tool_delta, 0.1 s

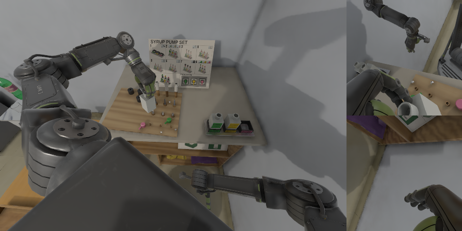R 197 737 51, 23 75 -62, 59 41 70, 96, tips 15 -12 123, 21 106 124, 4 106 125, -13 107 122, -28 104 102. L -130 432 456, -1 100 -3, -76 1 65, 21, tips 15 -29 124, 24 -64 125, 6 -65 125, -9 -40 58, -21 -41 52. Base. Head 37 53. Camera 1423, 0 80 60, 100 0 0

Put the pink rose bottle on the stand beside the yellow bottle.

R500500500t500500500i500500500r500500500 L471447480503501471485t503478493i498511496m500511495r499499499l500499499
